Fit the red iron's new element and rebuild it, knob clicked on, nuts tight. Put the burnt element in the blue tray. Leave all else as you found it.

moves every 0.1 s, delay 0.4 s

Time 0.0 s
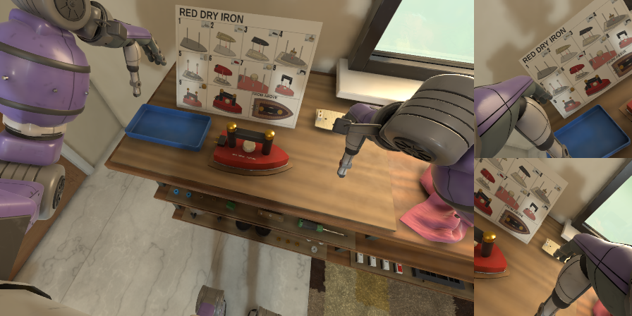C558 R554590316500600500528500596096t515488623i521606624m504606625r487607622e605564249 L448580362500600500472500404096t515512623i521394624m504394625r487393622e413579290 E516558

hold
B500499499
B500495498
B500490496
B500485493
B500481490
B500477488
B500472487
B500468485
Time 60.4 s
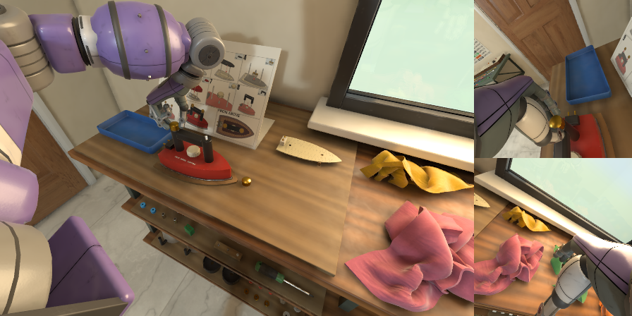C543 R594559265500600500566500575096t515488623i521606624m504606625r487607622e606543184 L458577371500600500600500490021t515474625i524437625m507438626r490457556e422521329 E541543

L500500500501558500500r500501505
L500500500500559500500r500501505
L500500500500559499500r500502504
L499500500500558499500
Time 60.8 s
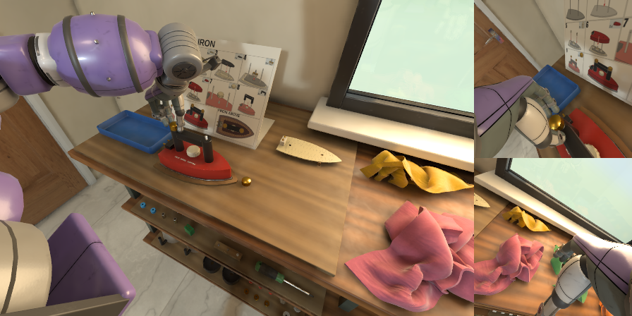C543 R594560265500600500566500575096t515488623i521606624m504606625r487607622e606543183 L458577371500600499568499427034t515479625i524430625m506429625r490458560e409526322 E541543

L499500500501555499500e484506475
L500500500500554499500
L500499501500552498500
L500499501500552498500
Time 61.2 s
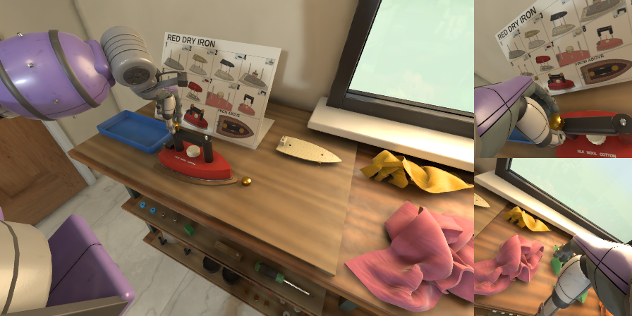C543 R594560265500600500566500575096t515488623i521606624m504606625r487607622e606543183 L458577371499600499492499400033t515477625i524430625m506429625r490460565e395536307 E541543

L500499501500552499500
L500500500499554500500
L501500500499557500500
L501500500500558499500
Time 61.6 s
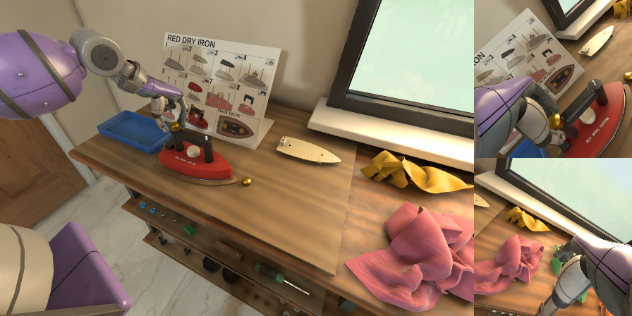C543 R594560265500600500566500575096t515488623i521606624m504606625r487607622e606543183 L458578371499600500425499434032t515477625i524430625m506429625r490460566e391537301 E541543

L501500501500559499500
L500500500500559500500
L500500500500559501500
Re500500501 L500500500500558501500t500496500i500503500m500503500e548487531
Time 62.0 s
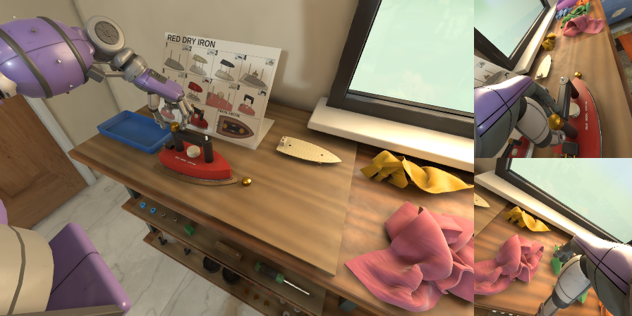C543 R594560265500600500566500575096t515488623i521606624m504606625r487607622e606543183 L458578371499600500400499505032t515477625i524430625m506429625r490460566e397533310 E541543

L501500500499558502500t500494500i500505500m500505500
L500499500500554502500i500505500m500505500
L500500499500533502500t500494500i500505500m500505500
Lt499499500i500505500m500505500
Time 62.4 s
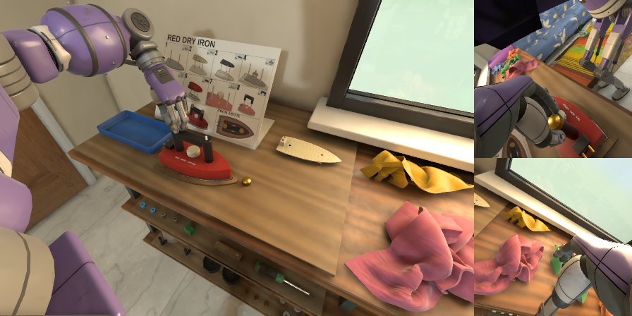C543 R594560265500600500566500575096t515488623i521606624m504606625r487607622e606543183 L458578371501600501437500577032t515477625i524430625m506429625r490460566e414527325 E541543

Li500505500m500505500
Li500505500m500506500
Lm500500499
Lt501490498i499503499m500503498
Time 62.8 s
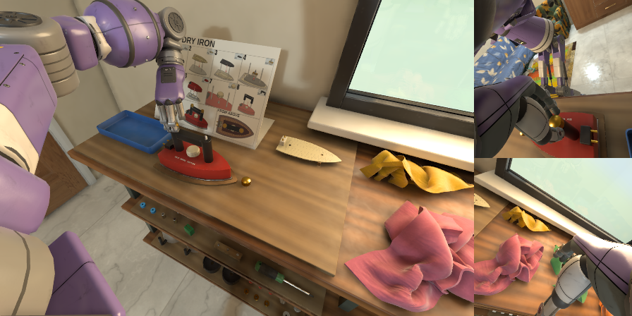C543 R594559265500600500566500575096t515488623i521606624m504606625r487607622e606542183 L458577371501600500492500600021t516472625i524436625m506435625r490460566e428524332 E541543

L500501501500496500500t501483496i499505498m499506497r500500498
L500501501500477500500t502482494i499506497m499508497r500500497
Re500500501 L500500500500455500500t501486496i499506498m500506498e473503488
L499500500500444500500t501486496m500507498r500500497
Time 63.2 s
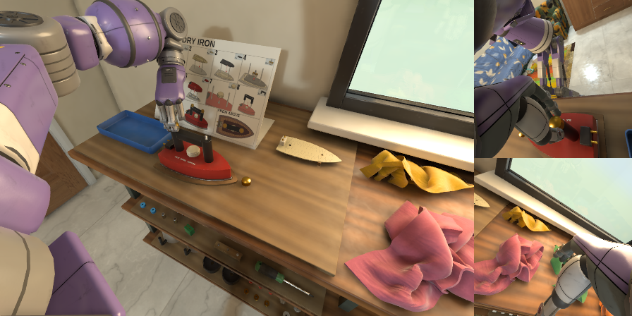C543 R594559265500600500566500575096t515488623i521606624m504606625r487607622e606542184 L458577371500600500492500600019t515473625i524439626m507438626r490460566e428524332 E541543

L500500500500442499500t501485496i498508498m500508497r500500497
L500500500500441499500t502483495i498508497m499509496
L500500500500441499500i498509497r500500497
L499500501500441499500t503482495
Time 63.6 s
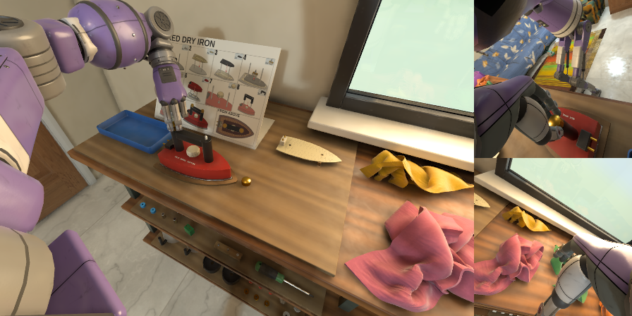C543 R594559265500600500566500575096t515488623i521606624m504606625r487607622e606542183 L458577371499600500453499588017t515470624i524439625m506438625r490460563e423524330 E541543

L499500501501441499500r500499497e464520459
L499500501501443500500
L499500501501444500500
L499500500501445499500t501483495r500499499e485507476
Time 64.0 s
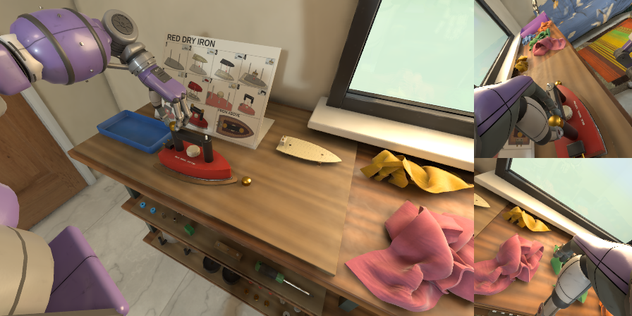C543 R594559265500600500566500575096t515488623i521606624m504606625r487607622e606542183 L458577371499600499403499524016t515470624i524439625m506438625r490460559e405529318 E541543

L499500500501448499500
L499500500501449500500e497500495
L499500501500447500500r500498499
L499500501500446500500
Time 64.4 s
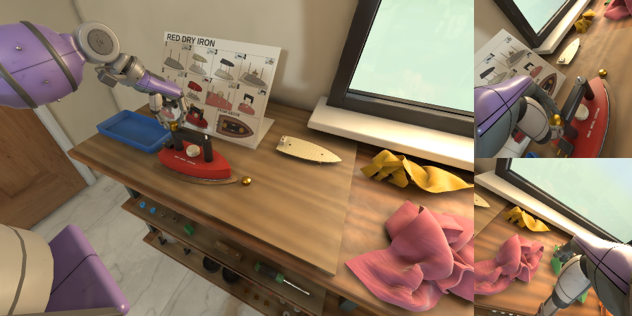C543 R594559265500600500566500575096t515488623i521606624m504606625r487607622e606542184 L458577371499600499416499446016t516469625i524438626m506438625r490459557e393535304 E541543

L499500501500444500500
L499500500501442501500
L499500500500441501500
L499500500500442501500t499483494m500508497e539487540
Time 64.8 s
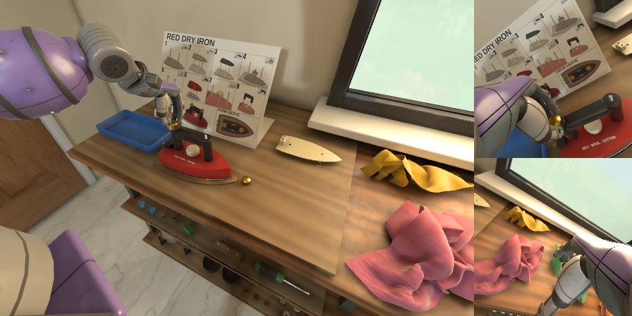C543 R594559265500600500566500575096t515488623i521606624m504606625r487607622e606542184 L458576371500600499474499403016t516470625i524438626m506438625r490457556e391535301 E541543

Re500498498 L499500500500441501500e541485537
L499500500500444501500
Re500500500 L499500499500451501500e534485523
L499500499500458500500e529480515
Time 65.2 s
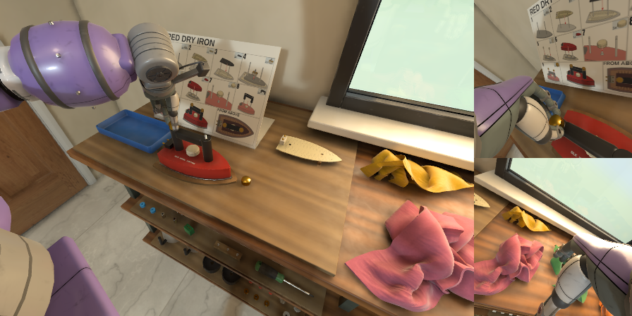C543 R594559265500600500566500575096t515488623i521606624m504606625r487607622e606542184 L458576371501600500552499414016t516470625i524439625m506439625r490457556e401530314 E541543

L499499499500469500500t500491498i499504499m500504499
Lt500501500i500501500m500501500e510489504
Li500499500m500499500
L500500499500502500500t500501500i500498500m500498500
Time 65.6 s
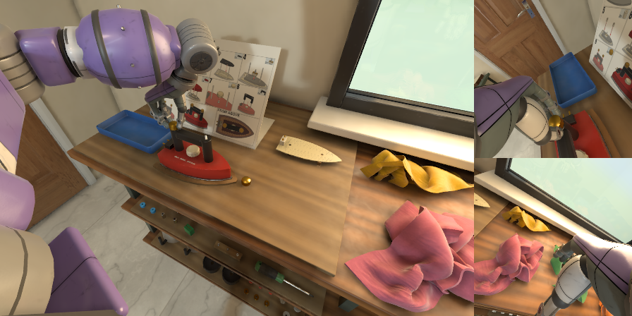C543 R594559265500600500566500575096t515488623i521606624m504606625r487607622e606542183 L458577371500600500596500472016t514470624i524439625m506439625r490457556e417525326 E541543

L500501500500514500500t500501500i500497500m500497500
L500501500499536500500t500502500i500497500m500497500
L500500500499552499500t500506500i500492500m500493500r500502504
L500500500500557499500t500504500r500503506
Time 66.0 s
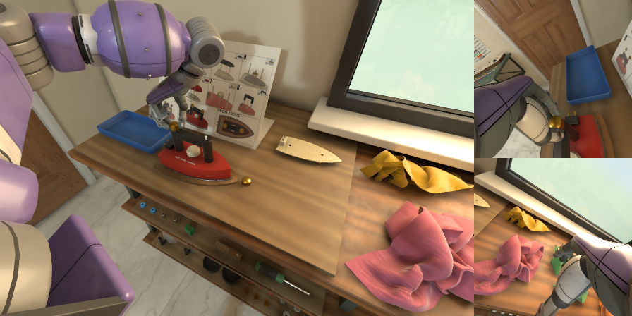C543 R594559265500600500566500575096t515488623i521606624m504606625r487607622e606542183 L458577371500600500600500493020t515473625i524439626m506438625r490457556e422520329 E541543

L500500500501558499500t500502500i500495500r500502507
L500499500501559500500r500501506
L500499500501559500500r500500504
L500500500500557499500r500500503
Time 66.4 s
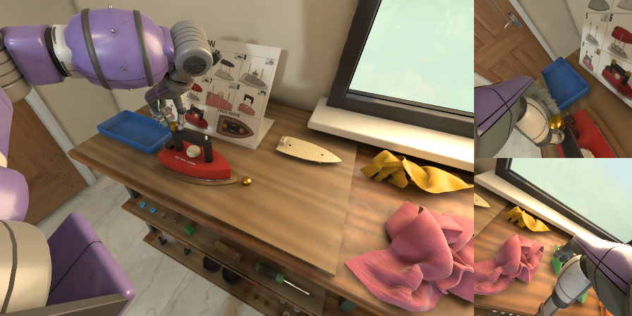C543 R594560265500600500566500575096t515488623i521606624m504606625r487607622e606542183 L458577371500600499583499444029t515477625i524433626m506433625r490458557e414523325 E541543

L500500500500556499500r500500502
L500500500500556499500e483507474
L500499500500554498500e490497485
L500499501500553498500
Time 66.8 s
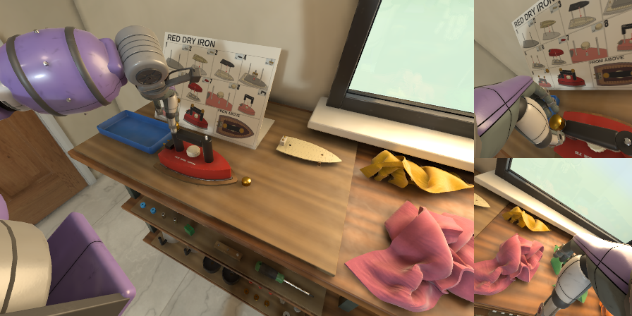C543 R594559265500600500566500575096t515488623i521606624m504606625r487607622e606542183 L458577371499600499514500401033t515478625i524430626m506430625r490459565e398534311 E541543

L500500501500552498500
L500500501500552499500
L500500501500554499500
L501499501500557499500
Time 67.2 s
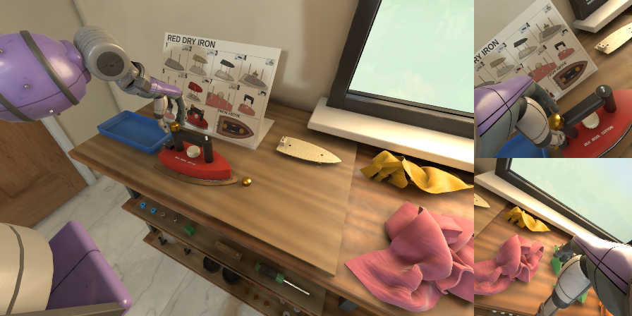C543 R594560265500600500566500575096t515488623i521606624m504606625r487607622e606542183 L458578371499600499440499420033t515478625i524430626m506430625r490459566e391537301 E541543

L501499500500557500500
L501499500500559500500
L500500500500558500500
L500501500500558501500
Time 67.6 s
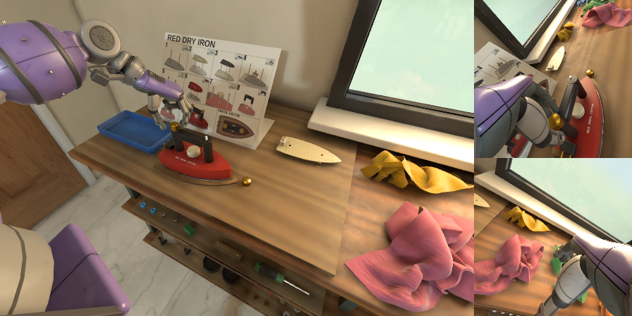C543 R594560265500600500566500575096t515488623i521606624m504606625r487607622e606542183 L458578371500600500402500482033t515478625i524430626m506430625r490459566e395534306 E541543

Re500500501 L500501500500559501500t500496500i500503500m500502500e549486532
L501500500500559501500t500493500i500506500m500505500
L500498500500557501500
L500500500499537502500t500494500i500506500m500505500
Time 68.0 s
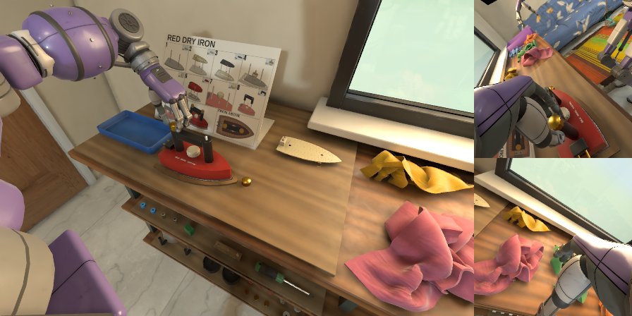C543 R594560265500600500566500575096t515488623i521606624m504606625r487607622e606542183 L458577371501600501420500561033t515478625i524430626m506430625r490459566e409528321 E541543

Lt500499500i500506500m500505500
Lt500499499i500506500m500505500
Li500501499m500503499
Lt501490498i499503499r500500499
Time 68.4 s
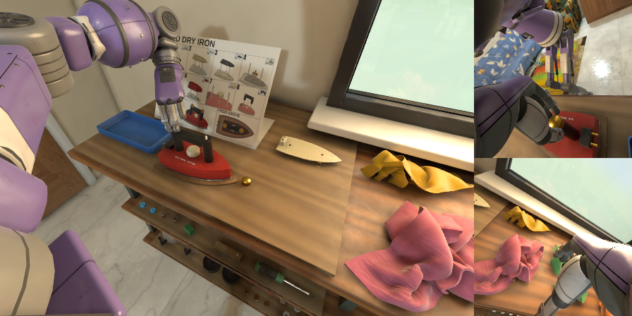C543 R594559265500600500566500575096t515488623i521606624m504606625r487607622e606542183 L458577371502600500487500599023t515473625i524435626m506434625r490459566e426524331 E541543

Lt501483496i499505498m500504498r500500497
Lt502479494i498509497m500507497
Lm500508497r500500497
L500500499501489500500i498509497r500500497
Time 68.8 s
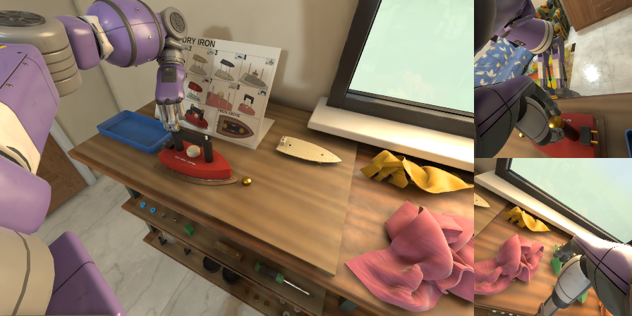C543 R594559265500600500566500575096t515488623i521606624m504606625r487607622e606542183 L458577371500600500492500600020t515473625i524438626m506437626r490459566e429524332 E541543

L500500499501468500500e480501491
Re500501501 L500500500500450500500t501482494r500500497
L500500500500442499500
L500500500500440499500m500508496r500499497
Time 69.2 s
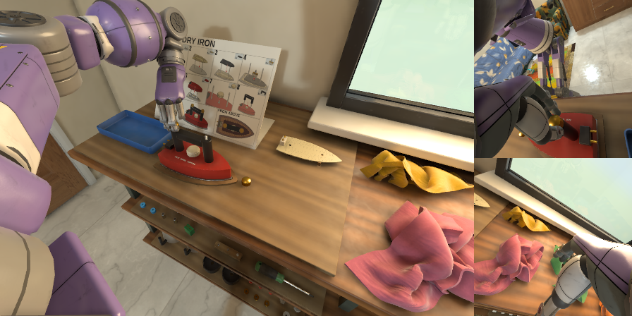C543 R594559265500600500566500575096t515488623i521606624m504606625r487607622e606542183 L458577371500600500490500600017t515470624i524438625m506437625r490459563e429524332 E541543

L500500500500441499500
L500500500500440500500
Re500501500 L500500501500442500500r500499498e462518461
L500500501501443499500
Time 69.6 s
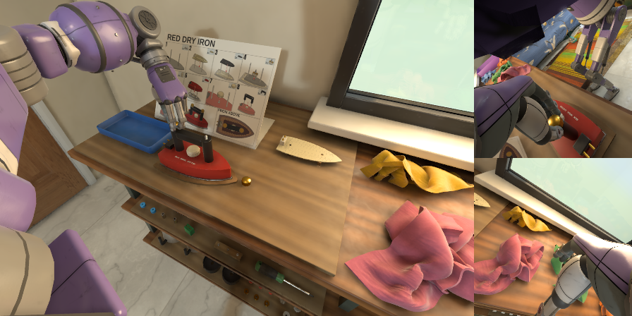C543 R594559265500600500566500575096t515488623i521606624m504606625r487607622e606542183 L458577371499600500430499571017t515470624i524439625m506437625r490459559e417526327 E541543

L500500501501443499500
L499500501501445499500e481512471
L499500501501446499500
L499500501500447499500
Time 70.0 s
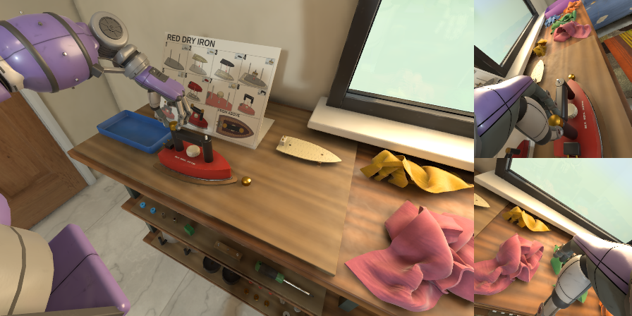C543 R594559265500600500566500575096t515488623i521606624m504606625r487607622e606542183 L458577371499600499400499495017t515469624i524438625m506437625r490458557e400531313 E541543

L499500501500448500500
L499500501500447500500e507496511
L499500501500445500500
L499500501500442500500
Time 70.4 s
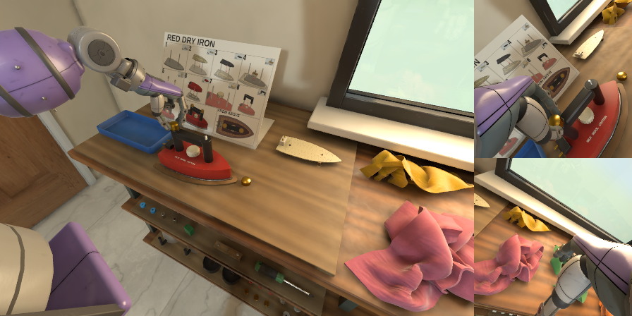C543 R594559265500600500566500575096t515488623i521606624m504606625r487607622e606542184 L458577371500600500432500427017t515469624i524438625m506436625r490458556e391537301 E541543

L499500501500442501500
L499500501500442501500
L498500501500441500500
Re500500499 L498500500500441500500e541485534
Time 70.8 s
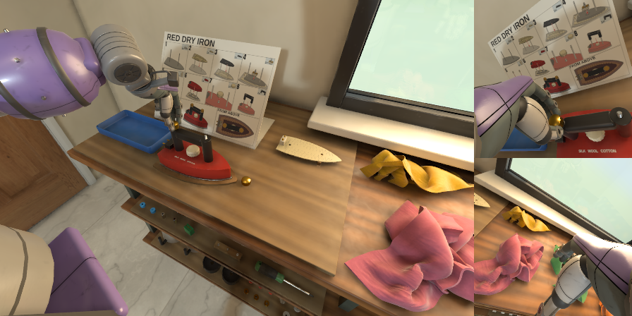C543 R594559265500600500566500575096t515488623i521606624m504606625r487607622e606542184 L458577371500600499501499400017t516469624i524438625m506437625r490458556e393534304 E541543

L498500499500447501500
Re500500499 L499500499499454501500e532482520
L499500499499461501500t501485496i499507498m499506498r500499500e527480514
L499499499500475500500t500494499i500502499m500502499r500499500
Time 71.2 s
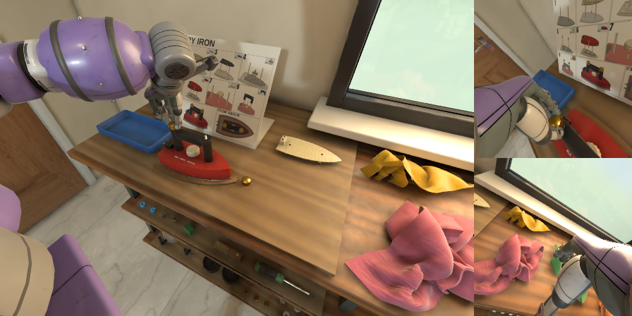C543 R594559265500600500566500575096t515488623i521606624m504606625r487607622e606542184 L458577371501600500574499433017t516470624i524439625m506437625r490458556e407529319 E541543

L499500499500491500500t500501500i500499500m500499500r500501500
Lt500501500i500498500r500501500
L499500499499504500500t500501500i499498500m500498500
L500501500499522500500t500501499i500497500m500497500
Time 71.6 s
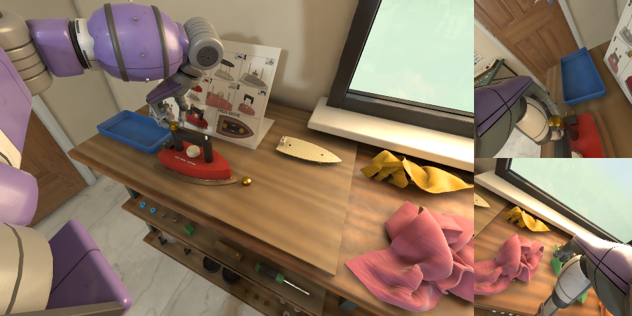C543 R594560265500600500566500575096t515488623i521606624m504606625r487607622e606543183 L458577371500600500599500489017t515471624i524439625m506437625r490457556e420522328 E541543

L500501500500544499500t500504499i500494500m500494500r500500501
L500500500500556499500t500505499i500493500r500501505
L500500499500558500500t499503500r500502506
L501500500500559500500r500502506
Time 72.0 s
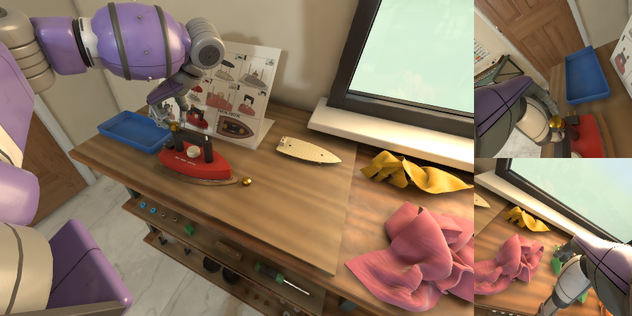C543 R594560265500600500566500575096t515488623i521606624m504606625r487607622e606543183 L458577371500600500599500488022t516474625i524437625m506436625r490458556e422521329 E541543

L500500500500558499500r500501505
L500499500500559499500m500499500e466526460
L500499500501559499500m500499501
L500500500501557499500r500500501
